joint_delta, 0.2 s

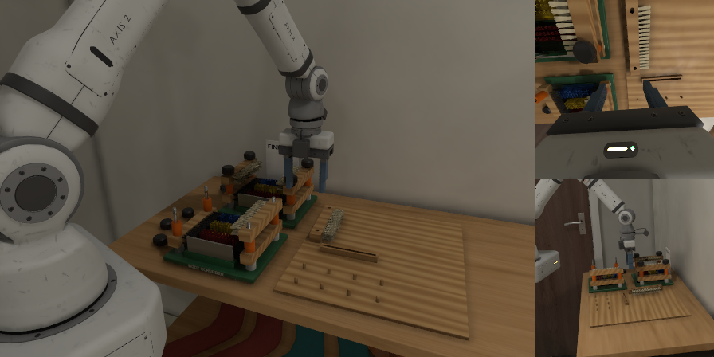R joints -1 37 102 -1 41 -20, 602 11 142, 0 -1 -100, 37 -93 0, 65. Torso joints 535. Camera -41 -498 491, 66 65 -38, 69 -72 -2

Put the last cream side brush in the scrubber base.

R512578400504515480500
